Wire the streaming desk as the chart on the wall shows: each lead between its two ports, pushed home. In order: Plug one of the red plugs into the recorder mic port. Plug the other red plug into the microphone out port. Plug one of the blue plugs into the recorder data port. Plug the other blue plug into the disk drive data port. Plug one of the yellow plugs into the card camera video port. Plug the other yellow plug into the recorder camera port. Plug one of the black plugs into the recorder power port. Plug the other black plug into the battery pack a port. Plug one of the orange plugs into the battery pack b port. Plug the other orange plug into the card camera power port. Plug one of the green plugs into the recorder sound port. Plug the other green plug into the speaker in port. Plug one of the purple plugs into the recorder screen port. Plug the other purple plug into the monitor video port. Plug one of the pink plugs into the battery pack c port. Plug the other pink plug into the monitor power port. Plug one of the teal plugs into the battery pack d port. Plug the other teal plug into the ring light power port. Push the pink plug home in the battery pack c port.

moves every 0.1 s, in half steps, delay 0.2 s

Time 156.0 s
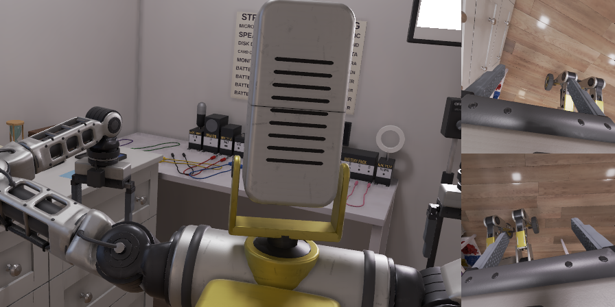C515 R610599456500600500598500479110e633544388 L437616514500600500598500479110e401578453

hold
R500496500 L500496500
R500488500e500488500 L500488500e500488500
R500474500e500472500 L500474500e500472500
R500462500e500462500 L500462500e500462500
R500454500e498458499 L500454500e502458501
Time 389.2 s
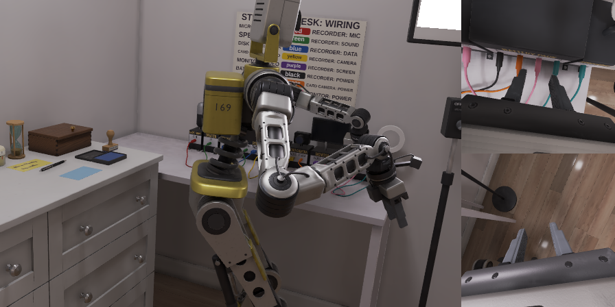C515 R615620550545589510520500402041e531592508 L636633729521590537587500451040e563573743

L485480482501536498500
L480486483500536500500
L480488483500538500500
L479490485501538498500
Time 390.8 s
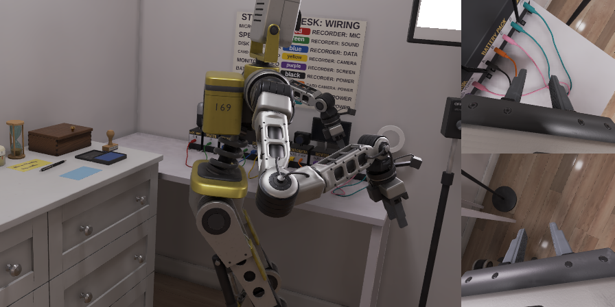C515 R615620550545589510520500402041e531592508 L617621714547588496491500400040e535557756

L470490480
hold
hold
hold
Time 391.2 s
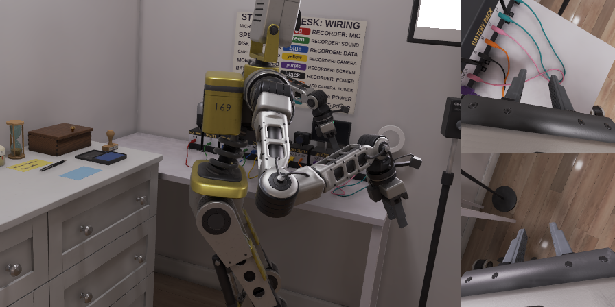C515 R615620550545589510520500402041e531592508 L610619709547588493485500401040e530554757

hold
hold
hold
hold
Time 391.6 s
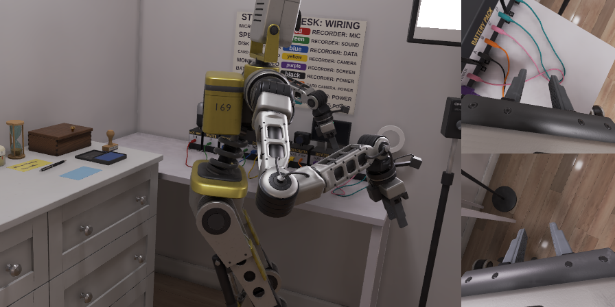C515 R615620550545589510520500402041e531592508 L610619709546588493485500401040e530554757

hold
hold
hold
hold
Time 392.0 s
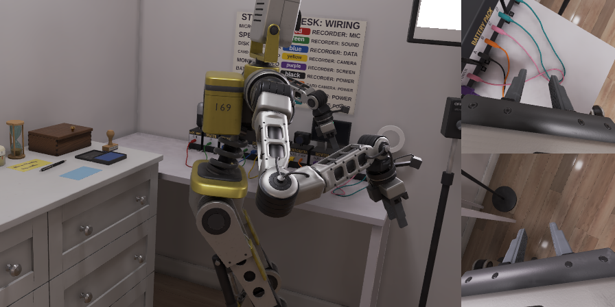C515 R615620550545589510520500402041e531592508 L610619709546588493485500401040e530554757

done
